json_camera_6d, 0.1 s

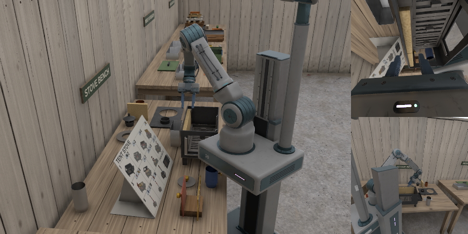R 65 -58 1778, -6 99 -16, 99 4 -13, 42. Base. Camera 1625, -2 -90 -43
{"arm": {"position": [0.065, -0.058, 1.778], "rotation": [0.120, 0.168, 0.979, 0.991, 0.040, -0.128], "gripper": 0.042}, "base": [0.000, 0.000, 0.000]}

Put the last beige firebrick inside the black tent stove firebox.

{"arm": {"position": [0.065, -0.058, 1.778], "rotation": [0.120, 0.167, 0.979, 0.991, 0.039, -0.128], "gripper": 0.042}, "base": [0.000, 0.000, 0.005]}
